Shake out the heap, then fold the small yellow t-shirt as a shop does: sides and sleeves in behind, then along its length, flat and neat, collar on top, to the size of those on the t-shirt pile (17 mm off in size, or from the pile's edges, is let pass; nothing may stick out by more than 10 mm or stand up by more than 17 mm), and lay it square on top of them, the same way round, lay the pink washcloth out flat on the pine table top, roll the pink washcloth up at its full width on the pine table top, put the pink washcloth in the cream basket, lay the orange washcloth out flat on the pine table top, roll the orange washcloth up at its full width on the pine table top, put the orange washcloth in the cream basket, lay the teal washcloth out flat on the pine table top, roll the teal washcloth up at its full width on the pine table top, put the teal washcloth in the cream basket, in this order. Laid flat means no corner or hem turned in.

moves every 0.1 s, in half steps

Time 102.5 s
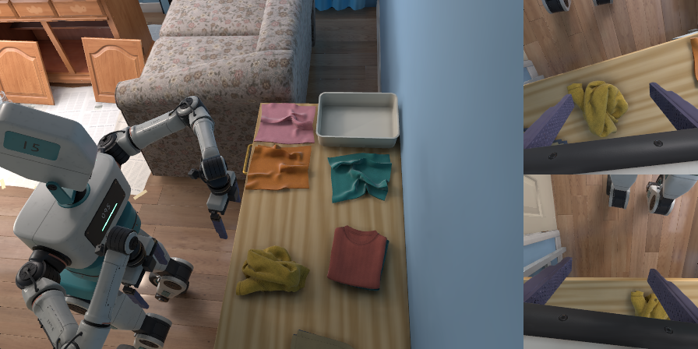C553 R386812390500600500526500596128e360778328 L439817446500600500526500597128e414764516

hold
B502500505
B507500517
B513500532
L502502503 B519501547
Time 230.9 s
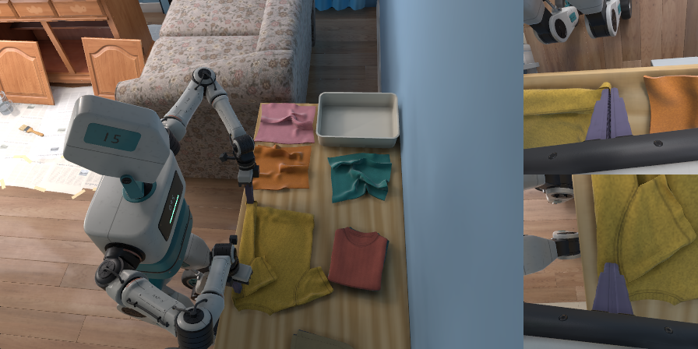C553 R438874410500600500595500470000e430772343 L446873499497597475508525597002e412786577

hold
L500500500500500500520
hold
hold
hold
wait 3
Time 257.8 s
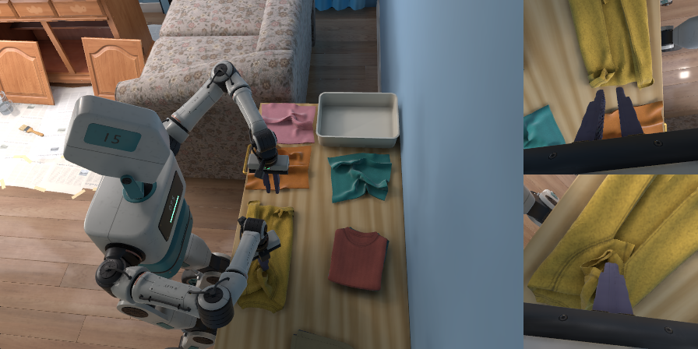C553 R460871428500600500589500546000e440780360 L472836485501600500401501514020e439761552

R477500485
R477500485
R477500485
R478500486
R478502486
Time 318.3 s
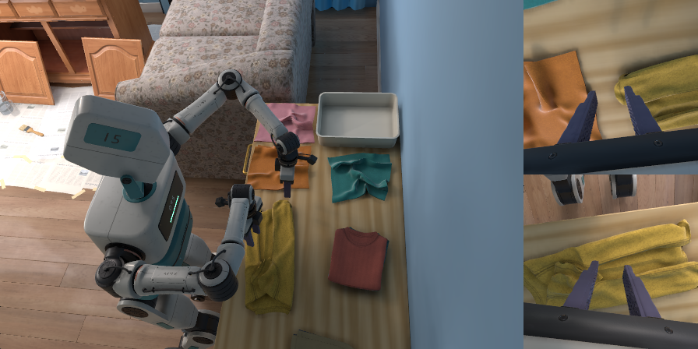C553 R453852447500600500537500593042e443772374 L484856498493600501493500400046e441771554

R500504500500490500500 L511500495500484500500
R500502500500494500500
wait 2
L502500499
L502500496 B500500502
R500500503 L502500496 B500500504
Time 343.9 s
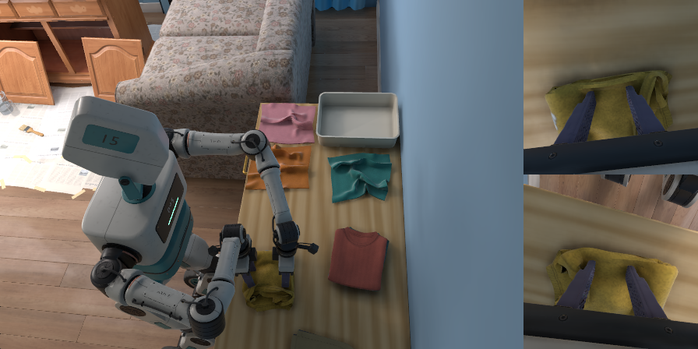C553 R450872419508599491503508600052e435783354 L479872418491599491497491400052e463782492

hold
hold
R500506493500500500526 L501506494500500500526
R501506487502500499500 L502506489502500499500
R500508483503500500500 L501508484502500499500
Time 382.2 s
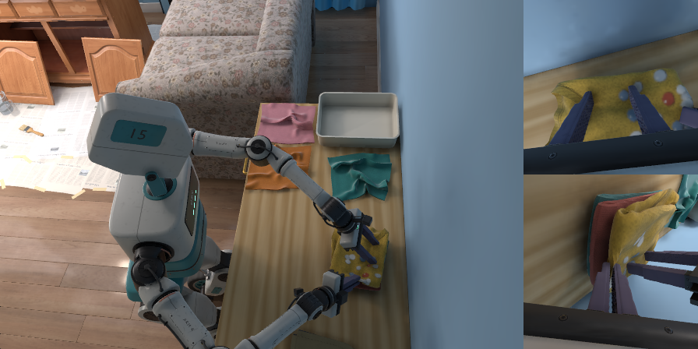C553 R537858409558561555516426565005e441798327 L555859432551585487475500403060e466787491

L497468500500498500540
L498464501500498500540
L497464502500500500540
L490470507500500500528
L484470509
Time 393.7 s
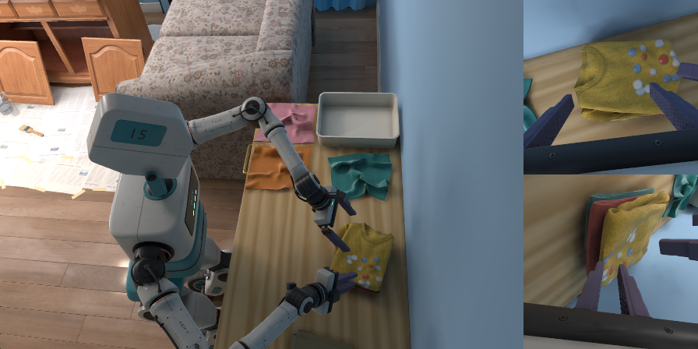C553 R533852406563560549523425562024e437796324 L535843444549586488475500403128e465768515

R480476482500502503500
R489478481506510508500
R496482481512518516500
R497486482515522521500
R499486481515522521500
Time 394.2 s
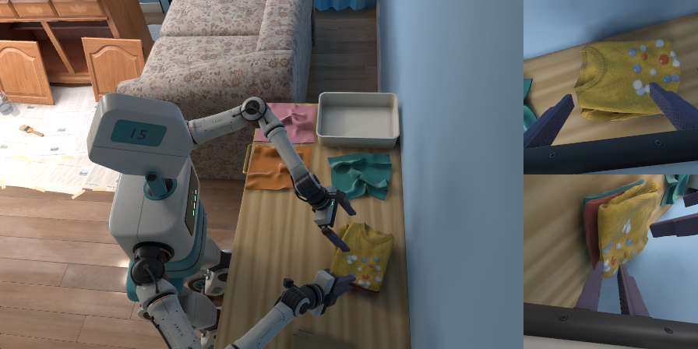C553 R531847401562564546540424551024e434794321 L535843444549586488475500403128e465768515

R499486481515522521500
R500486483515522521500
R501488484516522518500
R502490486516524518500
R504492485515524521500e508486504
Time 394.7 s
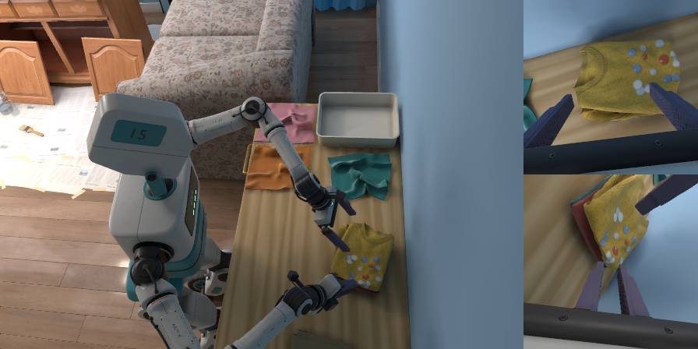C553 R531843396559569542564428528024e433792320 L535843444549586488475500403128e465768515

R505494487515522521500 Le499494496
R506496488513520518500
R507498490512518516500
R505498494509514513500
R504500495506510508500
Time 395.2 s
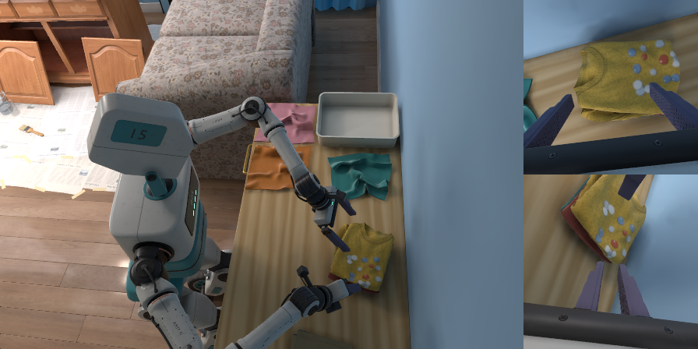C553 R533842394555573541577437509024e435790322 L535843444549586488475500403128e464767515

R503500498503506505500
hold
hold
hold
R502498499503504500540
R504498499506510505540
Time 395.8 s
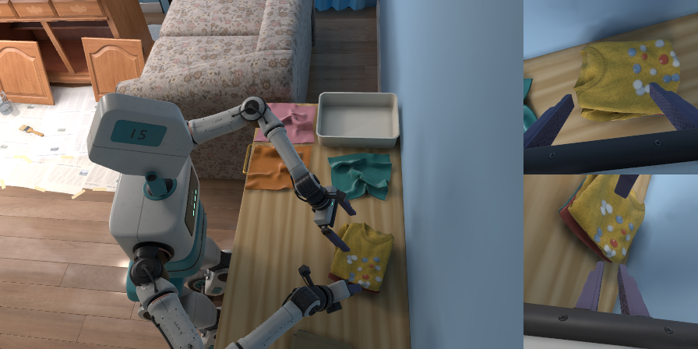C553 R533842393555573541578438506024e435790322 L535843444549586488475500403128e464767515

R509496499511516509540
R512494499513520511540
R510494497515524514540
R513494498518528514540
R513494498518530514540
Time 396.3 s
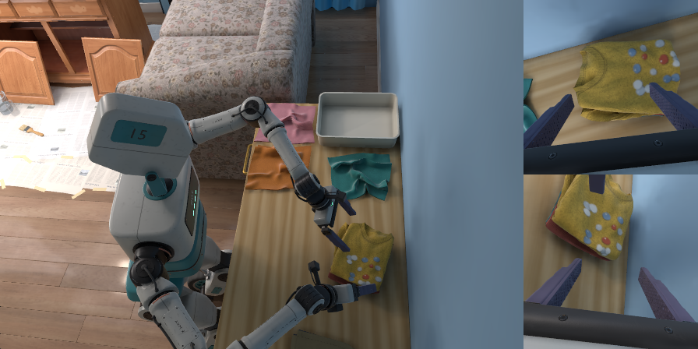C553 R536841393554574539583447485096e438789323 L535843444549586488475500403128e464767515

R513494498518530514523
R515494497518528514500
R513496498518528514500
R513496498518528514500
R513496498518528514500
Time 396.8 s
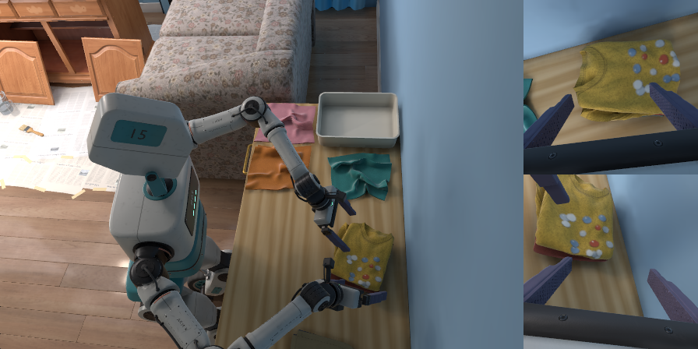C553 R540840392554575537580466451128e440789326 L535843444549586488475500403128e464767515

R514496500519528516500
R513498501519528516500
R513498498518528514500
R513498498518528514500
R513498498518528514500
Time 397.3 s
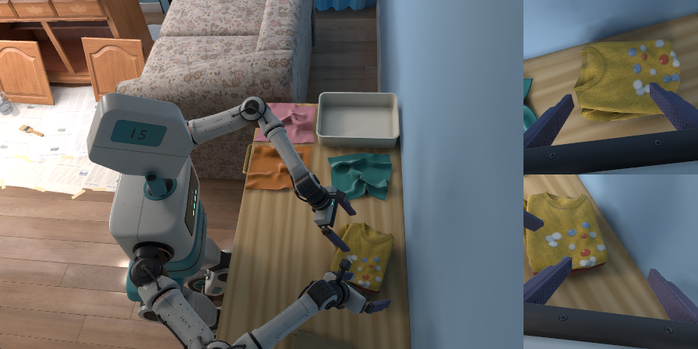C553 R544839392553577536567488427128e444789328 L535843444549586488475500403128e464767515

R512500499518528514500
R512500499517528517500
R512500499517526517500
R512500499517526517500
R510502500518526519500
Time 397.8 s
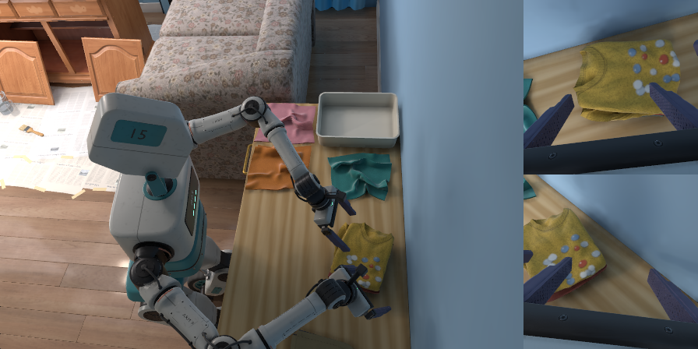C553 R547839392550579536545511412128e447789332 L535843444549586488475500403128e464767515

R513502501518526519500
R513502501518524519500
R511500502518524519500
R510500500518526519500
R513500501518526519500
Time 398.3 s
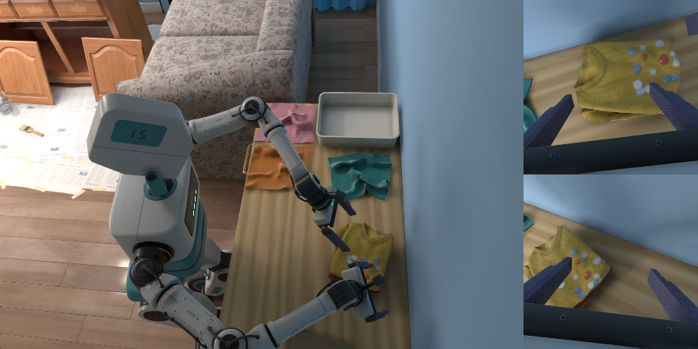C553 R550839392544581539519534408128e451789336 L535843444549586488475500403128e464767515

R511502502518526519500
R511502502518526519500
R511502502518524519500
R513502501520524518500
R511500502519526516500
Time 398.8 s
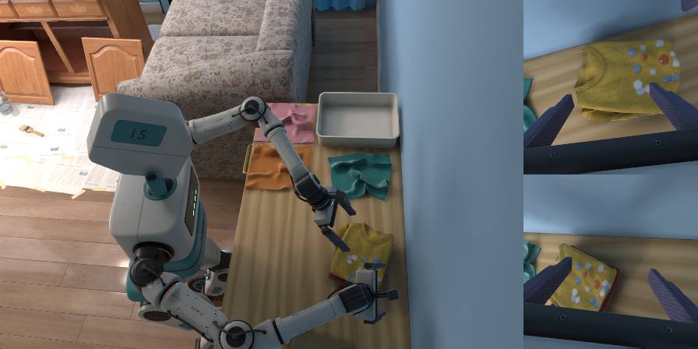C553 R553840392539581544489552415128e455790341 L535843444549586488475500403128e464767515

R511500502516524516500
R510502503513520515500
R507502503512516513500
R506502501509512509500
hold
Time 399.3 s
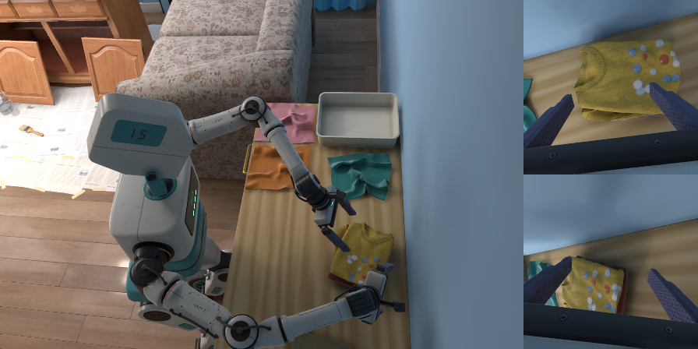C553 R555840393537580547469559425128e457790345 L535843444549586488475500403128e464767515

hold
R502500499500500500500
hold
R500500500
R497500500499498498467 L500500500500500500460
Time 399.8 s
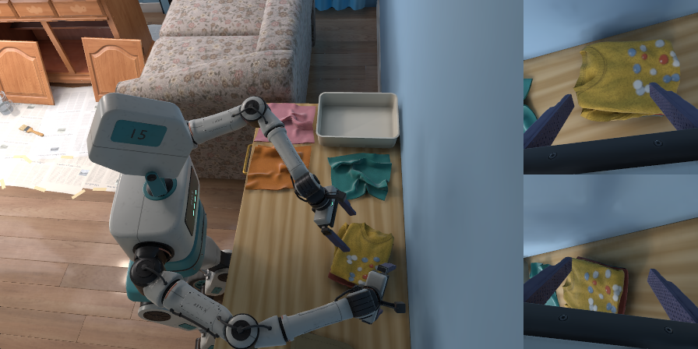C553 R556840393537580548467559426128e457790345 L535843444549586488475500403128e464767515

R496500501496494498500 L501500502500502503460
R491500501495490496500 L503502505500502503460
R486502505491486491500e495490486 L506504508500504503500
R482502506487480489500e492492486 L506504508501506504460
R479500508485474489500e492496489 L507504507500506507460
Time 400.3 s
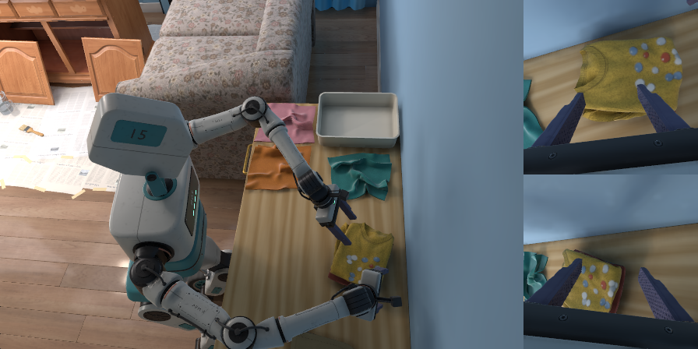C553 R553840394536581546479555419095e456789343 L536843445546588486472500404088e465769516

R479504508483472487500 L509506509500506507462
R480506510483472487500 L507506510500508507500
R479504512483472487500 L506506508500508507500
R480504514483472487500 L506506505500506507500
R484506512483472487500 L505506504502506506500
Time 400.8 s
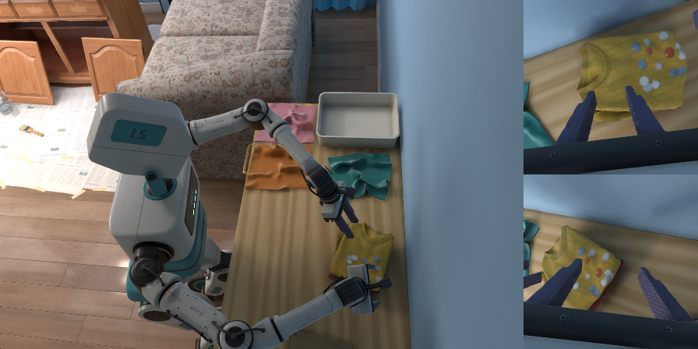C553 R547841397535584542509542410095e454789340 L538845447538591484466498406050e465772516

R484506512483472487500 L505506504502508506500
R485506513485472486500 L504506502500508507500
R486506515486470488500 L504506502500504507500
R487506517489468491500 L503508500500502507500
R486506522490468493500 L502508499500502507500
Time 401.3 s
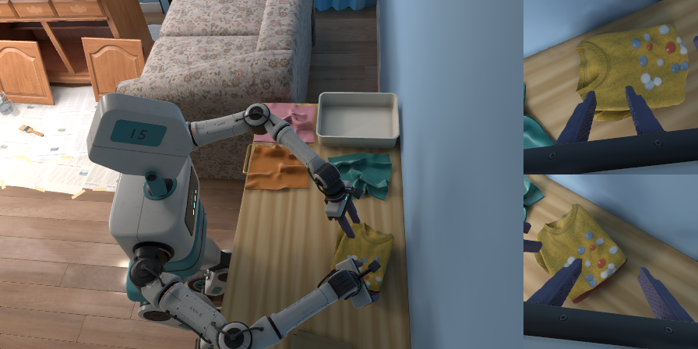C553 R543843400533585540539526412095e454789340 L539847448531593483461496408050e466775513

R486506525490468493500 L502506499502502506500
R487506529490466493500 L503506498501500504500
R488508531491466494500 L503508498500500507500
R489508530491466494500 L503508498500500507500
R489508530490466493500 L503506498502500506500
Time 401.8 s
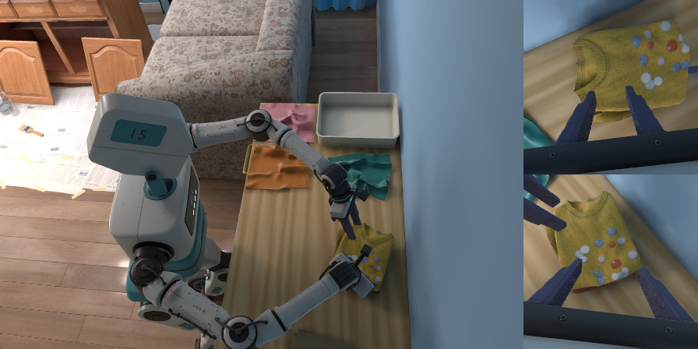C553 R540845408526587541566515427095e456790344 L540849447525595483461494408050e467778509

R491510529490468493500 L500508497502500506500
R493512527491468494500 L500510497500500507500
R493514522491466494500 L502510499500502507500
R494514519490466493500 L502510499500502507500
R495514513490468493500 L499510498500500507500
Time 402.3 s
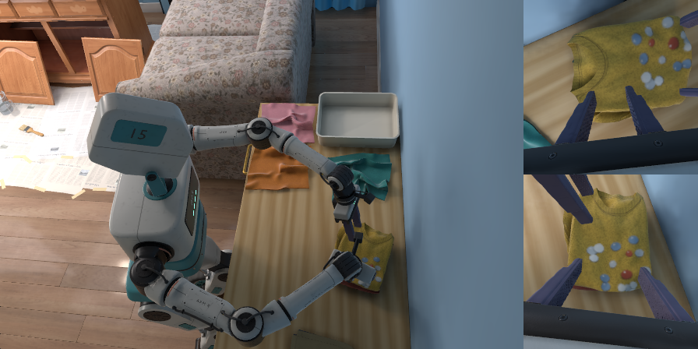C553 R537848415519590540587504451095e460791350 L540851447518597484461492408050e467781502

R497518507493472493500 L497512500501500504500
R500526503495484496500 L499516498
R498532501 L500518500501500502500
R500530500500500500500 L501516502
R502524499 L500512500
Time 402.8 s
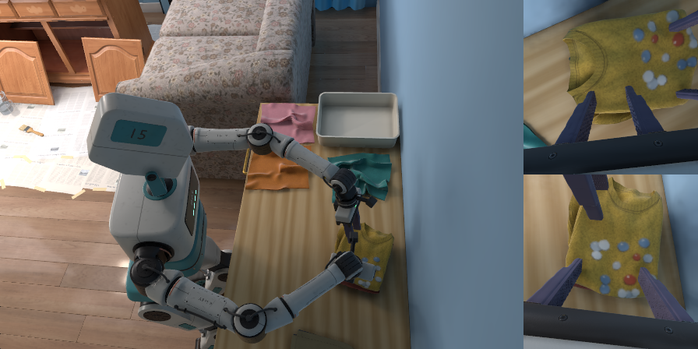C553 R537855416516591539593500463095e461793353 L540855447515598484461491408050e467784500

R499514498 L500506500
L500502500
R500500500
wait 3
R500502500
R500506500
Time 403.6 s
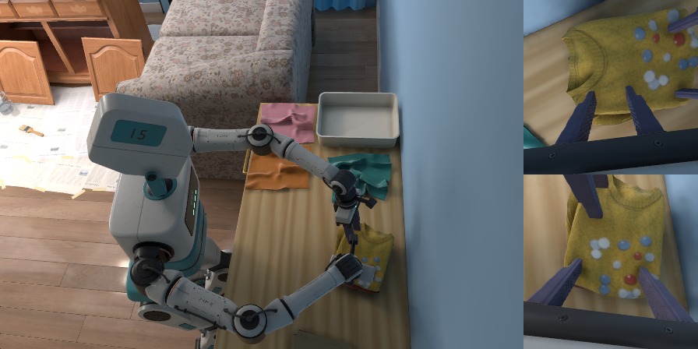C553 R537857416516591539593500463095e461794353 L540856447515598484461491408050e467784500

R500510500
R501510502
R503510500
R500510500
R500510500
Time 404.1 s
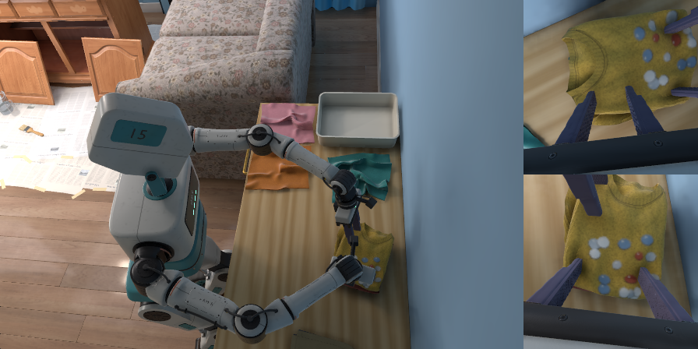C553 R537859416516591539593500463095e461796353 L540856447515598484461491408050e467784500

R500510500
R500510500
R500510500
hold
hold
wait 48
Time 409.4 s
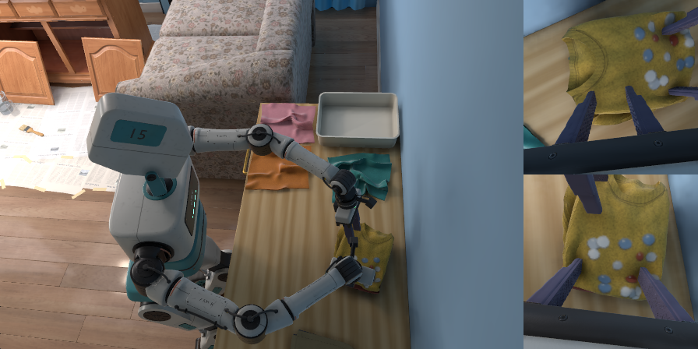C553 R537861416516591539593500463095e461796353 L540856447516598484461491408050e467784500

L500504500
L500508500
L502512499
R500506500 L502514499
L500516500
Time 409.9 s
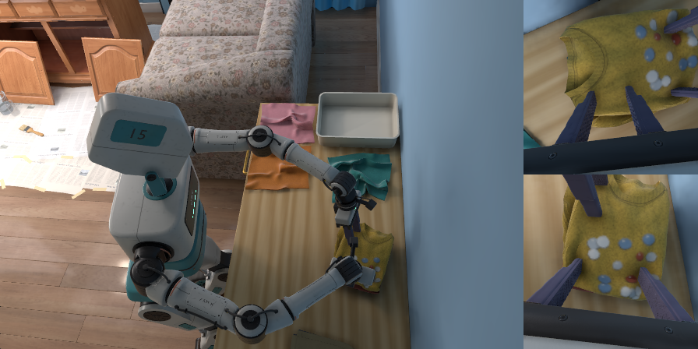C553 R537861416516591539593500463095e461796353 L540859446515598484461491408050e467785499

L500516500
L502514499
L502510499
R500506500
L501502502
hold
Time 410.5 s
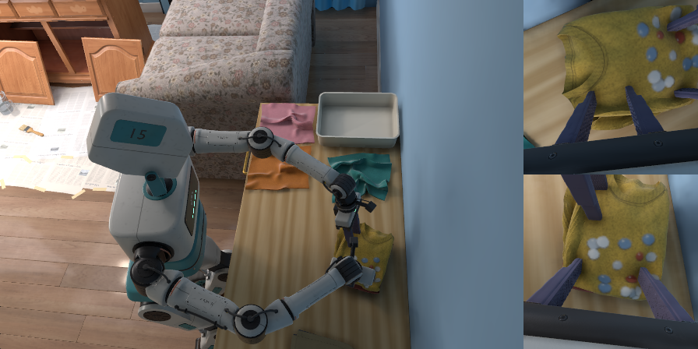C553 R537861416516591539593500463095e461796353 L540861447516598484461491408050e467787499

L500502500
hold
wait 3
L497502502
L495502503
L493502505499500498500
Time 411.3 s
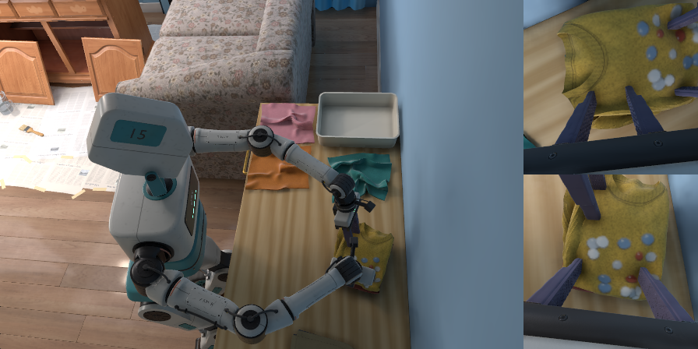C553 R537861416516591539593500463095e461796353 L539861447516598484461491408050e467787500

L492502503
L492502503
L495502503
L497502502
hold
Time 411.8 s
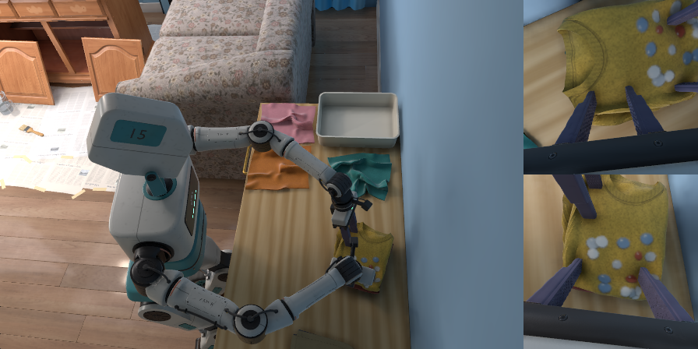C553 R537861416516591539593500463095e461796353 L537861448517597484461491408050e468786505

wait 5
L500504500
hold
L500502500
hold
hold
L498502501
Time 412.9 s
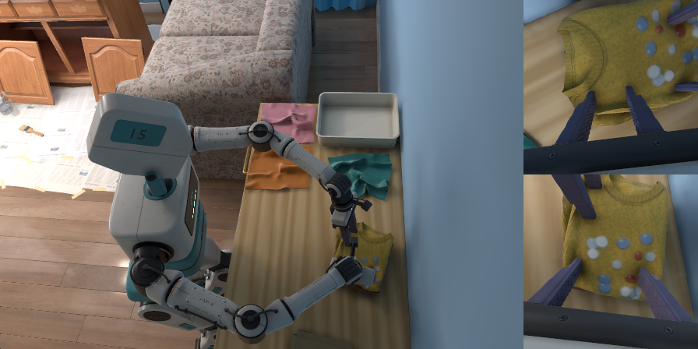C553 R537861416516591539593500463095e461796353 L537862448516597484461491408050e468786505

L496502501
L494502502
L495502503
L493502505503500500500
L491502504
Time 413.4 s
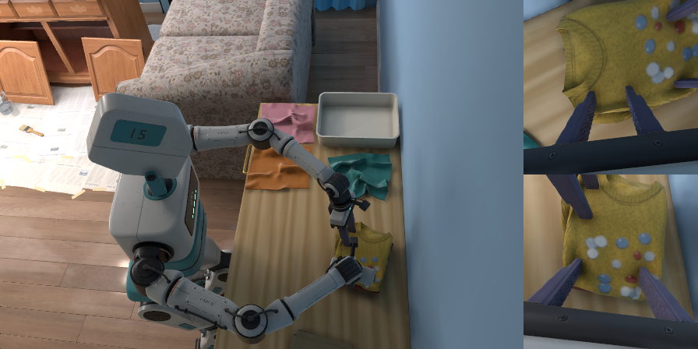C553 R537861416516591539593500463095e461796353 L536862448516597484461491408050e468785506

L492502503
L492500503
L494502502
L497502502
hold
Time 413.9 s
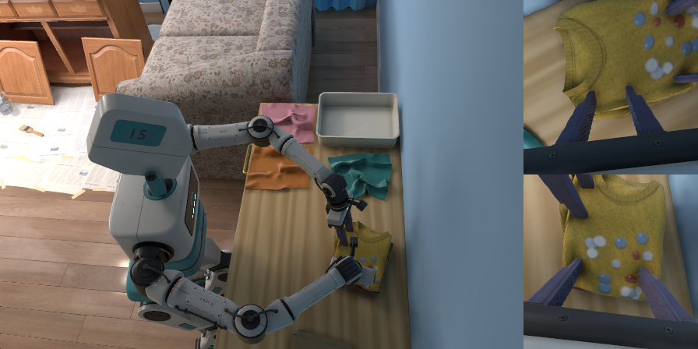C553 R537861416516591539593500463095e461797353 L534862449517597485461492408050e468784509

hold
hold
L500496500
L500490500
L500480500497500500500
L500474500
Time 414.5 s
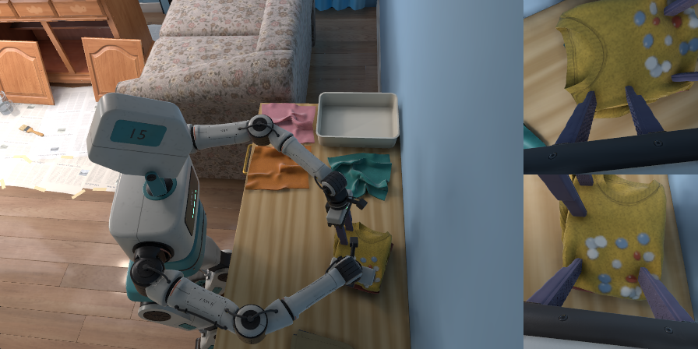C553 R537861416516591539593500463095e461797353 L534859449517597484461492408050e467783510

L500472500498500497500
L500474500
L501480502
L500486500
L500492500499500498500
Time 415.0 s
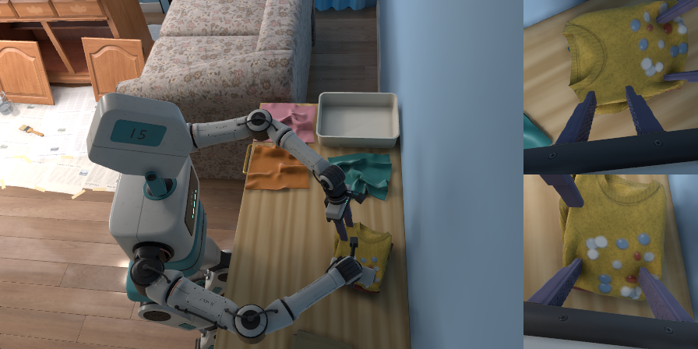C553 R537861416516591539593500463095e461797353 L533853449518597483461491409050e467780512

hold
hold
hold
hold
hold
L498500501503504498500
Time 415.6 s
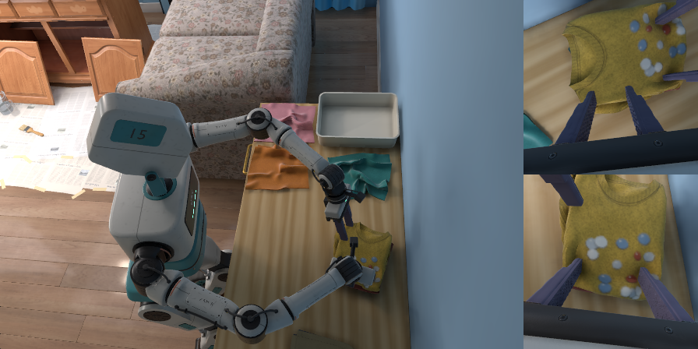C553 R537861416516591539593499463095e461796353 L533853449519597483460492409050e467779513

L495496503504510492500
L491494504506516488500
L489494505507520485500
L489492505509524481500
L487490507509528479500
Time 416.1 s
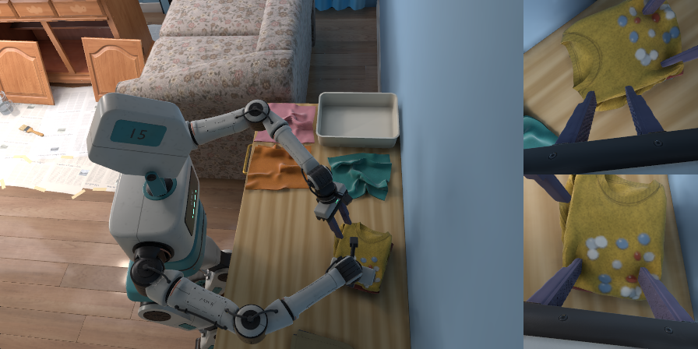C553 R537861416516591539593500463095e461796353 L531851450530594485444505417050e466775519

L487490507511528477500
L489492505512528479500e489476525
L488494504510528480500e490474520
L489494505510528480500e489480523
L491494504511528477500
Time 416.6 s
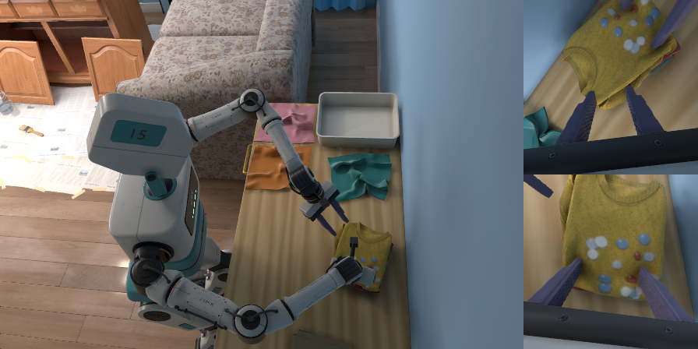C553 R537861416516591539593500463095e461797353 L527848452545588484427526437050e463769526

L492496503511528477500
L493496500510528480500
L494498502512528479500
L494498502513528476500
L494498502513526476500
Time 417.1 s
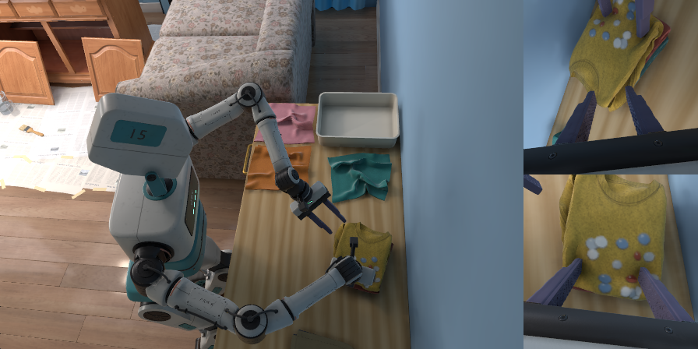C553 R537861416516591539593500463095e461797353 L525847452559578480422549462050e461767531

L494498499514524478500
L494500499514524478500
L496500501514526478500
L494502502514526478500
L494502499513526476500
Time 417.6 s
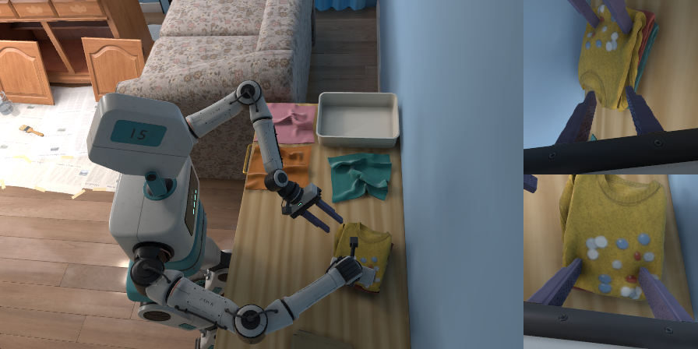C553 R537861416516591539593499463095e461797353 L523847452569567473429569488050e459768535

L496504498513526476500
L496502498513526476500
L496504498514526478500
L496506498514526478500e493540532
L497504495511524477500e490566541
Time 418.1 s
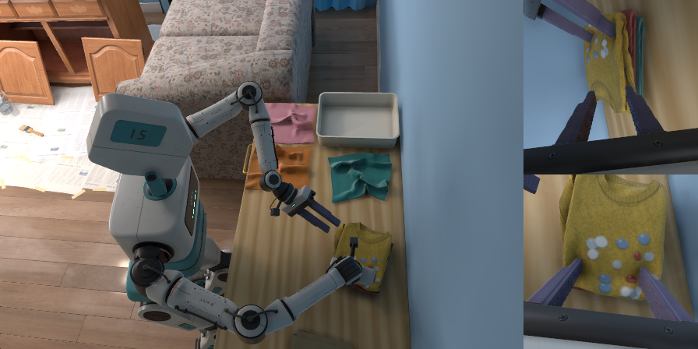C553 R537861416516591539593500463095e461797353 L522848452575555463446583514050e458774541

L496504491507520483500e483602549
L499504491506516488500e470636551
L503504498505512489500e457652540
L512510506503508490500e452644519
L524522503504502495500e464618494
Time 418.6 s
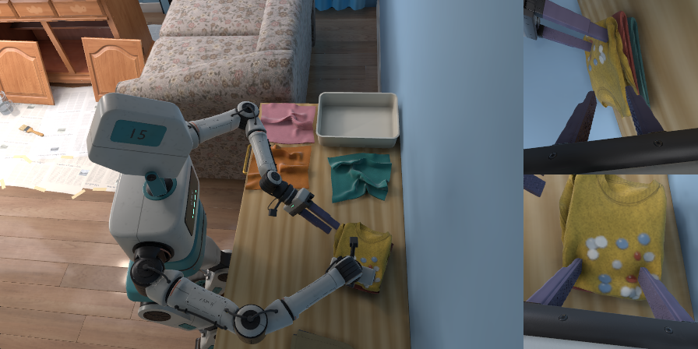C553 R537861416516591539593499463095e461797353 L523850451575549457457587524050e450808551

L531530495e474596477
L531530488499500498500e477584467
L526526489e476572470
L517520493e479558473
L510514497e483540480
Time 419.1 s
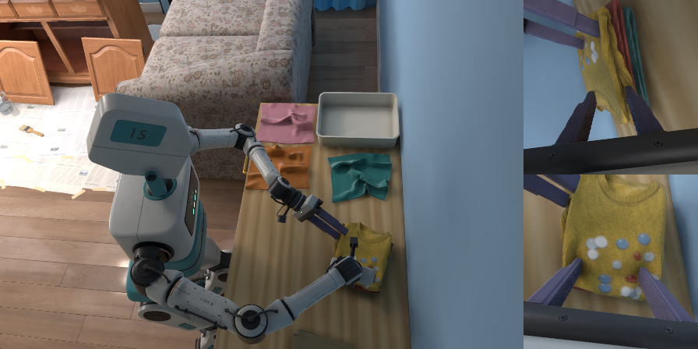C553 R537861416516591539593499463095e461797353 L530857449576549457457587524050e443829544

Le491518491
hold
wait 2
L503502498
L505502497
L508502497
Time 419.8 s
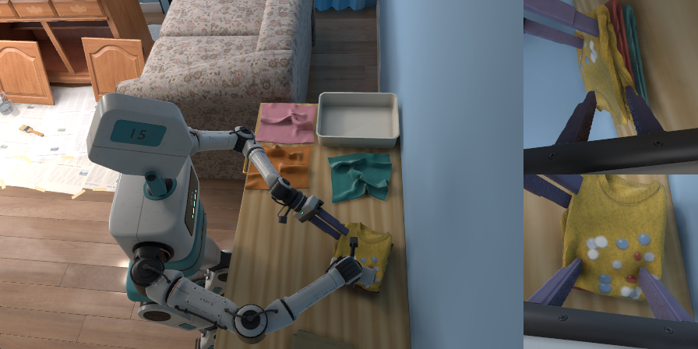C553 R537861416516591539593499463095e461797353 L530857449576549457457587524050e443832543

L509502496
L511502495
L510502493
R500506500501500502500 L511504492
L513504493
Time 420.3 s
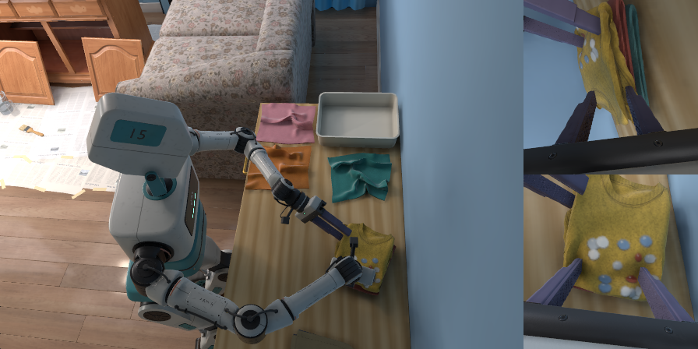C553 R537861416516591539593500462095e461797353 L533857448576549457457587524050e444831541

L513502493
L513502493
L513502493499500498500
L510502493
L508502494
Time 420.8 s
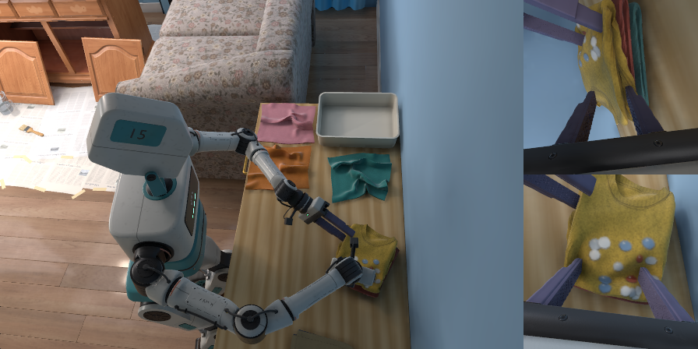C553 R538861416516590539593500462095e461797353 L535857447576549457458587524050e445831540

L507502495
hold
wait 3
L502500496
L502496496
L504496495497502500500
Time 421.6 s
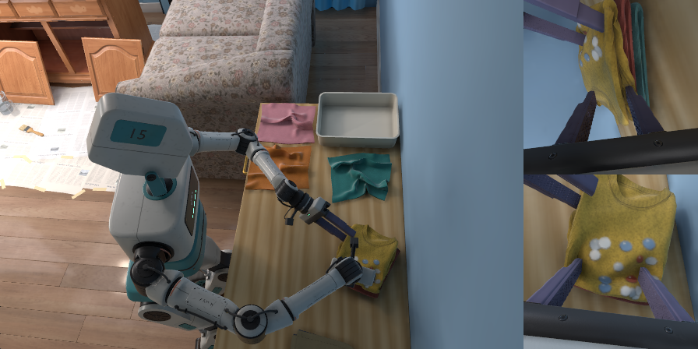C553 R538861416516590539593500462095e461797353 L536857447576549457458587524050e445831539

L505496497
L506498498
L509498496
L512500496
L514502495
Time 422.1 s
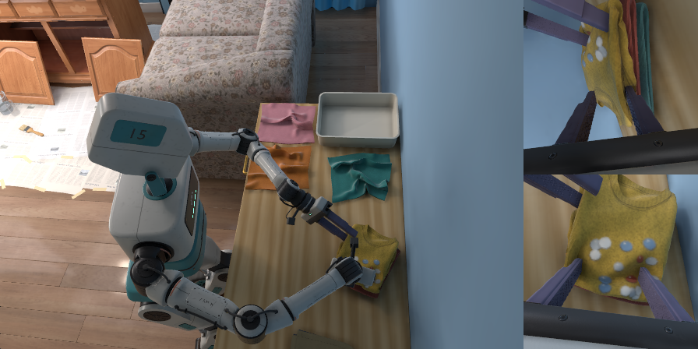C553 R538861416516590539593500462095e461797353 L537856446576548456458588524050e446830539

L512504496
L510504497
L506504498
L506504498
hold
